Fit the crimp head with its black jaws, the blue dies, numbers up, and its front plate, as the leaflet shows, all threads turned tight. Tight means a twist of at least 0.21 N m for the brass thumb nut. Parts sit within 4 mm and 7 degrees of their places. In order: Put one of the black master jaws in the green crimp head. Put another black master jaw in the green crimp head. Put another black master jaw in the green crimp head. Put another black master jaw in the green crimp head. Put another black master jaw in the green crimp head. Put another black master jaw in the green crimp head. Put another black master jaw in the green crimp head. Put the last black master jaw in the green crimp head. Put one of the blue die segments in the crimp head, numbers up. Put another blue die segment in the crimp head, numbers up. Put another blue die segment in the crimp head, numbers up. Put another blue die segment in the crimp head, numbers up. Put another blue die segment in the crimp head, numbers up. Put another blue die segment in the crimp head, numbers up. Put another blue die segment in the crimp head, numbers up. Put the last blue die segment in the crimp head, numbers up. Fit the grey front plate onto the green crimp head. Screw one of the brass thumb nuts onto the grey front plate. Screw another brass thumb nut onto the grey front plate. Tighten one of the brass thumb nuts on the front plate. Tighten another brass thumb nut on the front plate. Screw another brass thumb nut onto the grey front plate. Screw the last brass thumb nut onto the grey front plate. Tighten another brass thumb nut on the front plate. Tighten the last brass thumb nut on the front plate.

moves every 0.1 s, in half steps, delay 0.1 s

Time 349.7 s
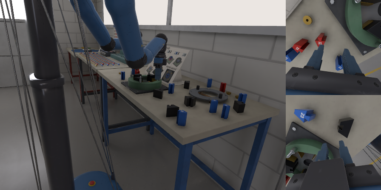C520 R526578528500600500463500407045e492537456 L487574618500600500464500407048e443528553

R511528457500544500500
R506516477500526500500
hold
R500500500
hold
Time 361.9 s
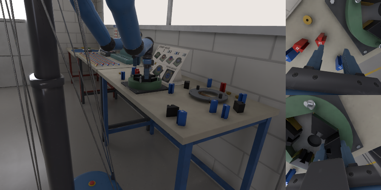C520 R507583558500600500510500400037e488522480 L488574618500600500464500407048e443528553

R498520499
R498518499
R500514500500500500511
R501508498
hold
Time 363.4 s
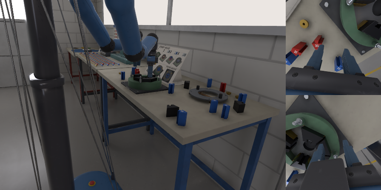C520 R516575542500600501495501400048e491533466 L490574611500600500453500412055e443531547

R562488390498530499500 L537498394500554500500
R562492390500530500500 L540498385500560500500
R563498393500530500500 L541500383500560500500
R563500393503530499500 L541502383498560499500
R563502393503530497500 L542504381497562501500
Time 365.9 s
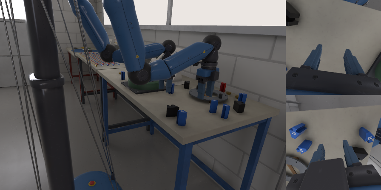C520 R573574447504600501418504443048e498544426 L532583494500600500449500586056e454536502

B497497482
B495494465
B493492451
B492491444
B492490443
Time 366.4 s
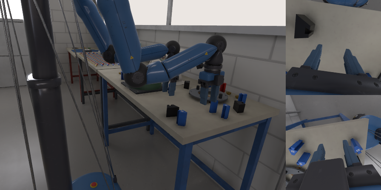C520 R570574421504600500411504455048e493544412 L537583474500600500462500593056e460536494

B493491449
B494494462
B497498480
hold
hold
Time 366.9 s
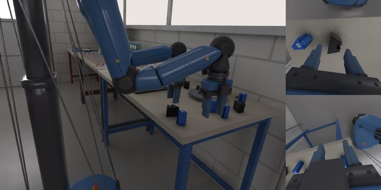C520 R564574400504600501406504466048e488544400 L538583457500600500474500596056e465536485

hold
hold
hold
hold
hold
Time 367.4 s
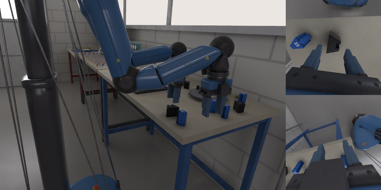C520 R565574401504600500406504466048e488544400 L538583457500600500473500596056e465536486

hold
hold
L500504500
L498524500
L496544500
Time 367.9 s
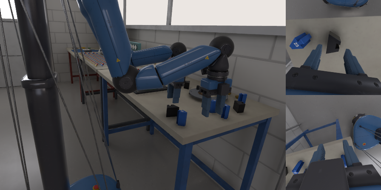C520 R565574401504600500406504466048e488544400 L538585458499600500473500596056e464536486

L498552500
L498550500500500500470
L498530502
L498510502
hold
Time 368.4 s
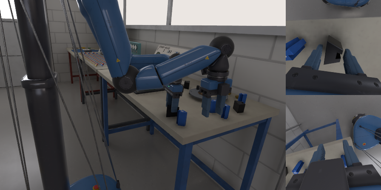C520 R565574401504600500406504466048e488544400 L538595458499600500473500596039e463537486

hold
hold
L500494500
L500474500
L502448502500498498500
L508428521500492498500
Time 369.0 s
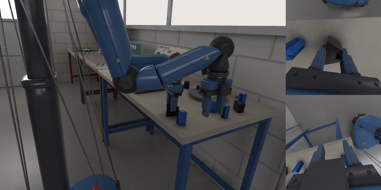C520 R565574401504600500406504466048e488544400 L538592458499600500473500596037e463537486

L513418545500484500500
L519420572500476500500
L525432596500468500500
L525444616500462500500
L520452626500458498500
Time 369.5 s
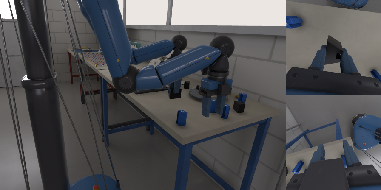C520 R565574401504600500406504466048e488544400 L542573476500600500453500588037e468536493

L512462631500456494500
L504472633501456492500
L496480632501458492500
L492484632500458494500
L484490631500456496500
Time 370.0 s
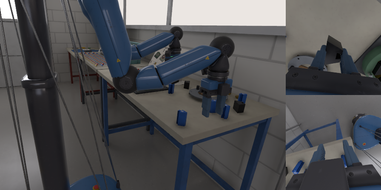C520 R565574401504600500406504466048e488544400 L544566513505600500422504562037e467536506

L478492631500456498500
L470494628500456500500
L462492625500458500500
L454494625500458500500
L449496620500456500500
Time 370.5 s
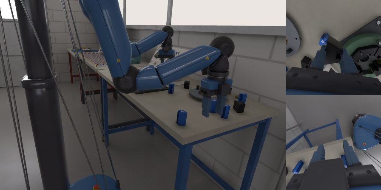C520 R565574401504600500406504466048e488544400 L536565548505600501403504525037e464536519

L450498608500460502500
L451504595498466506500
L460514573498472506500
L472520552498480506500
L484522525
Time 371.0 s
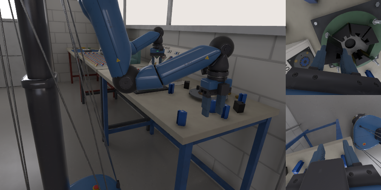C520 R565574401504600500406504466048e488544400 L523569574501600500400501493037e461534529

L494520506
L498512498
hold
L500494498
hold
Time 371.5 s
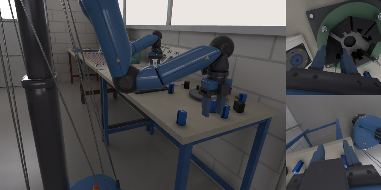C520 R565574401504600500406504466048e488544400 L522573576499600500400499491037e461535529

hold
L500498496500498500500
L498502494
L498510494
L498518496
L498524498
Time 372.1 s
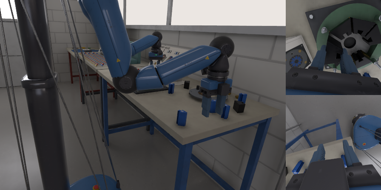C520 R565574401504600500406504466048e488544400 L522576575499600500401499490037e460535528

L498524500
L498520500
L498514500
L498504498
L500496498
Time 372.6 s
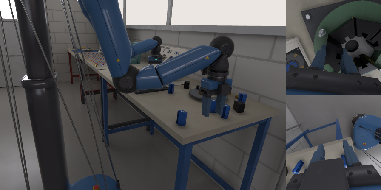C520 R565574401504600500406504466048e488544400 L522583575499600500401499490037e459536527

hold
hold
L500508500
L498520500
L498520498
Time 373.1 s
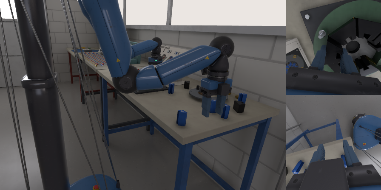C520 R565574401504600500406504466048e488544400 L522586575499600500401499490037e459536527

L500516498500500498511
hold
L498498500
hold
R502500502500496500508 L498498500
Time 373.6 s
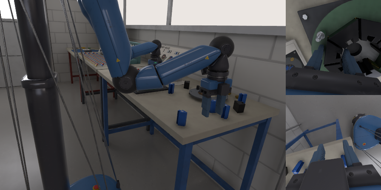C520 R565574401504600500406504466048e488543400 L522588575500600500401500490048e458536527

R510504521500472504500 L498486500
R521510540498442506500 L500474500
R530516558498414506500 L500470500
R537518571500396504500 L500472500
R540518577500388500500 L500482500
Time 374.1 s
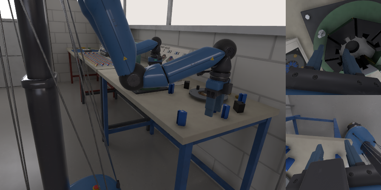C520 R571577414500600500444500417056e495541404 L521582575500600500401500490048e459536527

R538520577500386500500
R538520577500386500500
R538518575502390498500
R531514563502406498500
R525510546500428500500
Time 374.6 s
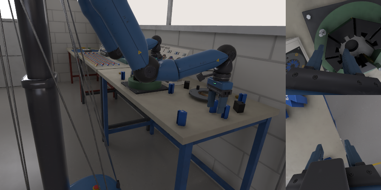C520 R581583434500600500543500410056e505535412 L522581575500600500401500490048e459536528

R514506525500460500500
hold
hold
R498498498
hold
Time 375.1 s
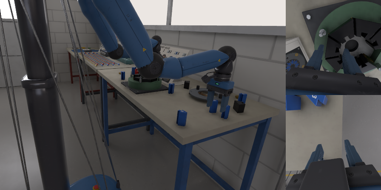C520 R583584437500600500558500419056e507534414 L522581575500600500401500490048e459536528

hold
hold
L502500500
hold
hold
hold
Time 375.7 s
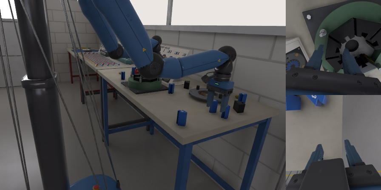C520 R583584437500600500558500419056e507534414 L522581575500600500401500490048e459536528

R500494500 L498496500
R500482500e498484500 L498484500e500484500
R500470500e498470500 L500470500e500468500
R498470500e498466500 L500468500e502466500
R498480500e498478500 L498480498e500478500
hold
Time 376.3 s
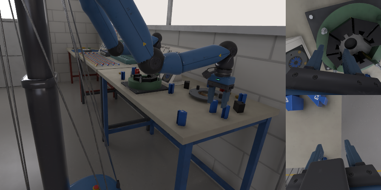C520 R583578437500600500558500419056e507528414 L522575575500600500401500490048e459530528

hold
hold
hold
hold
B501500502
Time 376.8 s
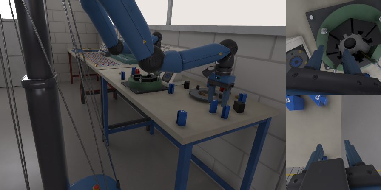C520 R583577437500600500558500419056e507528414 L522575575500600500401500490048e459530528

B504501511
R500500500 B509502523
R502502502500500500500 B515502536
B520503547
L503504507500500502500 B523505557
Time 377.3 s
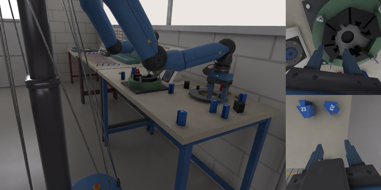C520 R587577453500600500565500424056e515528426 L514574585500600500402500481048e455530534

R501500504 B526506564
L500500502 B528506570
B529507573
B529507574
B528507572
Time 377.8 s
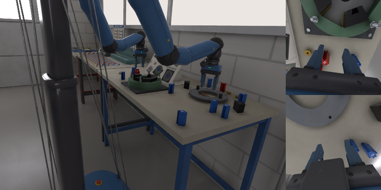C520 R592577505500600500582500443056e529528461 L487575614499600500410499456048e443530549

B527506568
B525505561
B521504553
B517504543
B512503532
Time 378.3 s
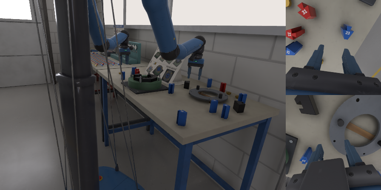C520 R584578551500600500593500464056e533528491 L456575632500600499423499436048e429530558

B507501519
hold
hold
hold
hold
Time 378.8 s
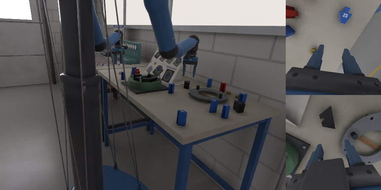C520 R580577560500600500595500469056e533528496 L449575634500600500426499433048e427530559

hold
hold
hold
hold
hold
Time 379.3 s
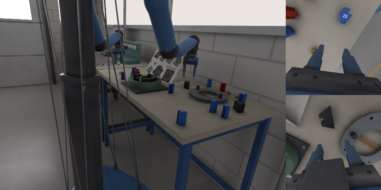C520 R580577560500600500595500469056e533528496 L449575635500600500426499433048e427530559

R504504517507500498500
R507512538515498495500
R509516550522498493500
R510516556525498492500
R510514553522498493500
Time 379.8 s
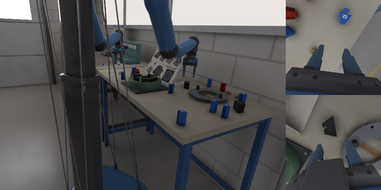C520 R582580568504599512595500470056e533527497 L449575634500600500426499433048e427530559

R507512543518498494500
R503506524511500496500
hold
hold
R500510500
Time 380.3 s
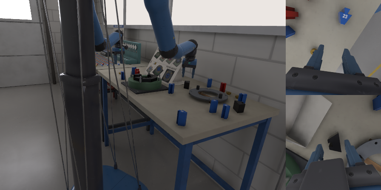C520 R583582576507597523596500470056e533527497 L449575634500600500426499433048e427530559

R500524500
R501538498500502500500
R501546498
R501540498
R500528500
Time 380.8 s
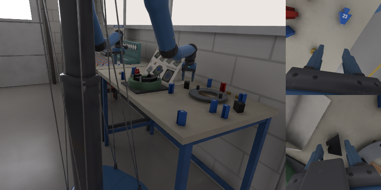C520 R584592576507597523595500470056e533527497 L449575634500600500426499433048e427530559

R498514499
R498504499
hold
R500498500500500500470
hold
